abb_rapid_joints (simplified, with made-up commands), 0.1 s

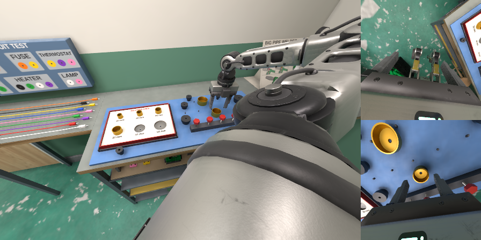R joints 62 116 -83 109 -84 68 -136, 217 -553 836, 0 0 -100, -78 -62 0, 65. L joints 115 40 -86 111 116 -102 74, 361 136 1057, 0 0 -100, 0 -100 0, 110. Torso joints 341. Base. Head -53 46. Camera 88 -65 1215, 42 -56 -72, -80 -60 0
T_ROB_R: MoveAbsJ [62.2,115.8,-83.5,108.8,-84.5,68.5,-135.9], v10, fine, tool0;
T_ROB_R: g_MoveTo 64.9;
T_ROB_L: MoveAbsJ [115.5,40.4,-85.9,110.9,116.0,-101.7,74.0], v10, fine, tool0;
T_ROB_L: g_MoveTo 110.0;
Set_torso [340.7];
Set_base [0.0,0.0,0.0];
Set_head [-53.3,45.9];

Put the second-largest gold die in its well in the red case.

T_ROB_R: MoveAbsJ [61.1,114.3,-86.5,108.0,-85.6,64.5,-135.5], v150, fine, tool0;
Set_base [-0.1,0.0,0.0];
Set_head [-53.2,45.8];
